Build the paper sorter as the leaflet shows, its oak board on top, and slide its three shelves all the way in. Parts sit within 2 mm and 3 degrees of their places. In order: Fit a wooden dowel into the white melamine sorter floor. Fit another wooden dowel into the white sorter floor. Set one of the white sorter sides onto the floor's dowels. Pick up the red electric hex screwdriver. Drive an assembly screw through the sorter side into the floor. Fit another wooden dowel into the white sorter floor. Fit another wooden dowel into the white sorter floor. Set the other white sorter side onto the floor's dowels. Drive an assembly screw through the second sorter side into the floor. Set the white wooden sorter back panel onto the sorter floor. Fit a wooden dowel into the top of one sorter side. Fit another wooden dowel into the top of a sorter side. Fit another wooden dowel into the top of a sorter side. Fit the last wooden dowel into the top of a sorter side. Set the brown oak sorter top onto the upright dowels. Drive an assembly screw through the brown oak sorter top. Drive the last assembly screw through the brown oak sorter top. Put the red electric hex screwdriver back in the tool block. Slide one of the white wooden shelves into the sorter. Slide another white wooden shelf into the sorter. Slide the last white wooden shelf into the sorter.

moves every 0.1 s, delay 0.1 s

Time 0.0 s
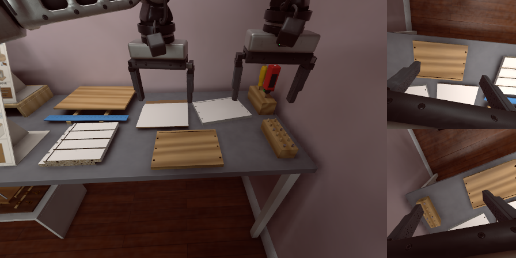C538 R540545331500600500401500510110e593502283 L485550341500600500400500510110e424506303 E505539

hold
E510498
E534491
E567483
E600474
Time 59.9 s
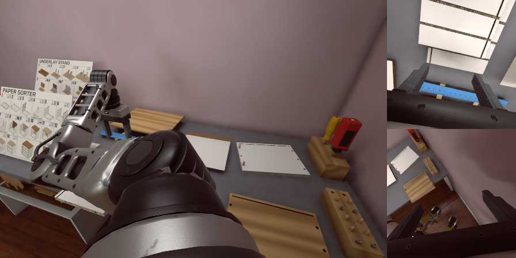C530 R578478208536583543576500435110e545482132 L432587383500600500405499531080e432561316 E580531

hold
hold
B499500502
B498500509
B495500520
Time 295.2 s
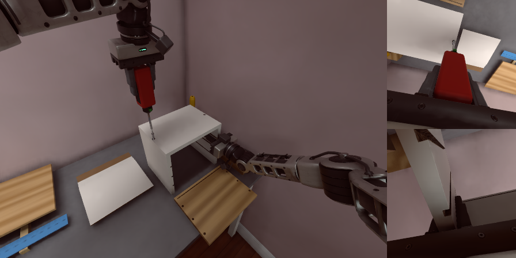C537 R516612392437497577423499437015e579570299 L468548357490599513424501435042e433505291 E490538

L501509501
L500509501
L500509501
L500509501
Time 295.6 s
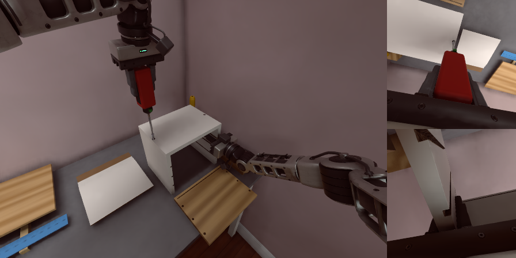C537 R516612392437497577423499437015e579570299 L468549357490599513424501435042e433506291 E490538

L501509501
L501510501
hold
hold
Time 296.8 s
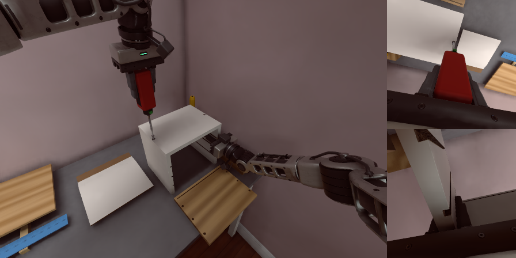C537 R516612391437497577423499437015e579570299 L468550357490599513424501435042e433506291 E490538

L501509501
L500510501
hold
hold
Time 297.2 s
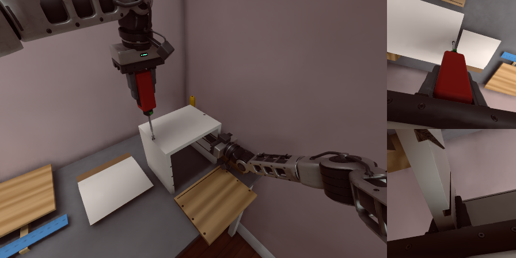C537 R516612391437497577423499437015e579570299 L468551357490599513424501434042e432507291 E490538

L501509501
L501509501
L501509501
L501509501
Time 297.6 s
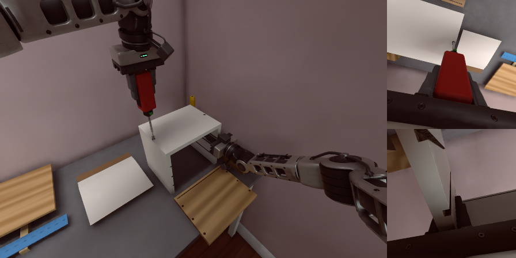C537 R516612391437497577423499437015e579570299 L468551357490599513425501434042e432507291 E490538

L501510501
hold
hold
L501510501
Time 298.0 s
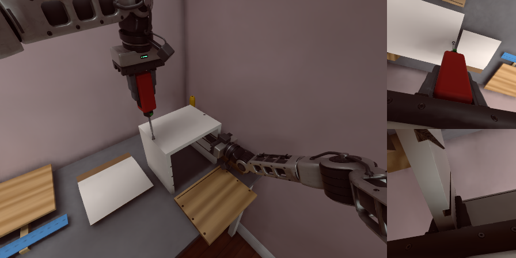C537 R516612391437497577422499437015e579570299 L468552357490599513425501434042e432507291 E490538

hold
L501510501
L501510501499504500500
hold
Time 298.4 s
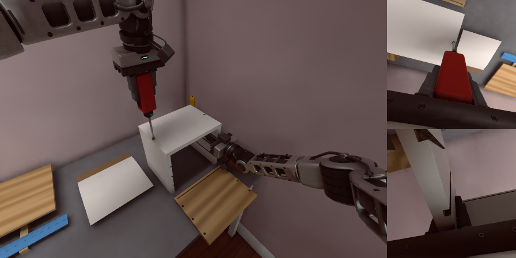C537 R516612391437497578422499437015e579570299 L468552357490599513425501434042e432507291 E490538

L501510501
L500510501
L501510501
L501510501
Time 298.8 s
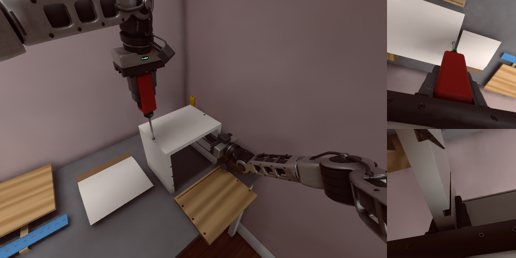C537 R516612391437497578422499437015e579570299 L468553357490599513425501433042e432507292 E490538

L501510501
L501510501
L501510501
L501511501
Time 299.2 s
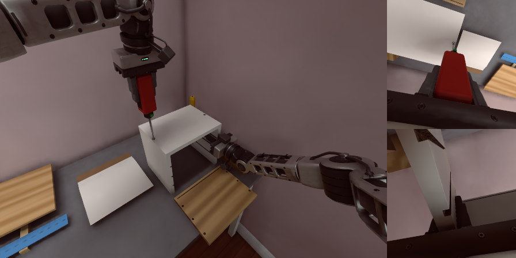C537 R516612391437497578422499437015e579570299 L468553357489599513426501433042e433508292 E490538

hold
hold
hold
L501510501
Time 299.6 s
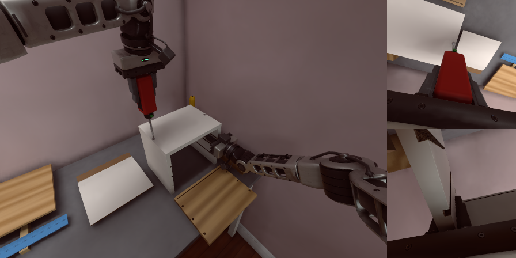C537 R516612391437497578422499437015e579570299 L468554357489599513426500433042e432508292 E490538

hold
hold
hold
L501509500
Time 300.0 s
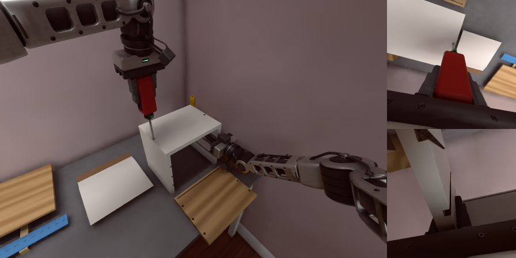C537 R516612392438497578422499438015e580570299 L468554357489599513426501432042e432508292 E490538

L501507500
L501505500499505500500
L501499500499504500500
L501492500500502500500
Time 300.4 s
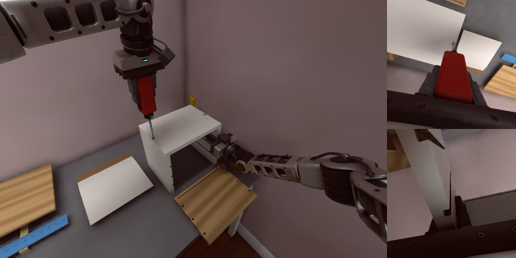C537 R516612391438497578422499438015e580570299 L468554357489599513426501432042e432508292 E490538

L501486499500501500500
L500485498
L499488497499501501500
hold
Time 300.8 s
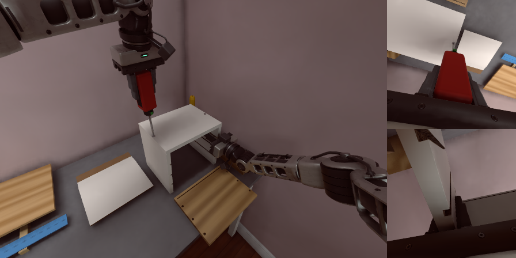C537 R516611391437497577423498437015e580569299 L468550357490599513426501433042e433506291 E490538

L501499500500499500500
hold
L500499500
hold
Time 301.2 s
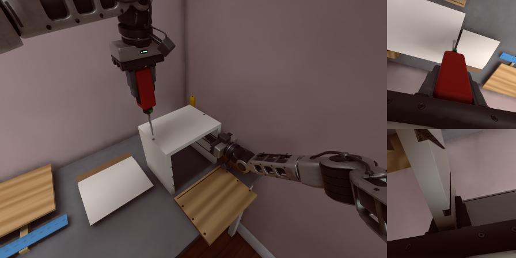C537 R516612391436497577423499436015e580569299 L468549357489599513426501432042e433506291 E490538

L500498500
L500494500
L500488499
L501482496
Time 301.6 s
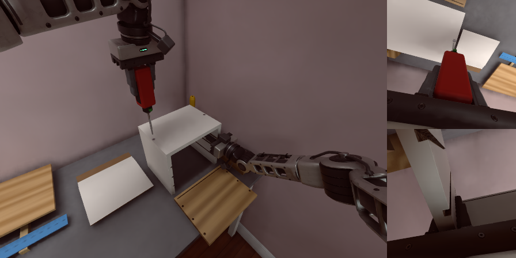C537 R516612391436497577423499436015e580569299 L468548357489599513427501432042e434505291 E490538

L501479491500501500500
L502479477
L503481463500501500500
L503484450500502500500
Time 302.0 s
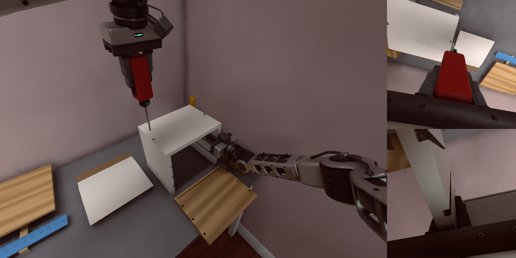C537 R516612391436497577423499436015e579569299 L468539350489599513426501433042e431501288 E490538

L503486442499502500500
L504488439499502500500e470485478
L504490440e475486479
L503493445499501500500e480489481
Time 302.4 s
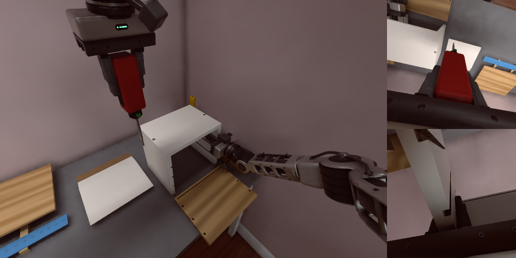C537 R516612391436497577423499436015e579570299 L469534325490598514424501435042e417495280 E490538

L503495454499501500500e486492485
L502497469499501500500
L502497482499501500500
L501499492
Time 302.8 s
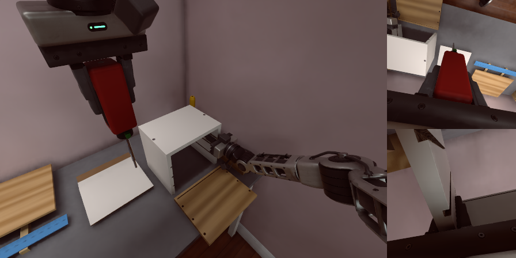C537 R516612391436497577423499436015e579570299 L470532308490599514423501437042e410491274 E490538

hold
hold
L500499500
hold
hold
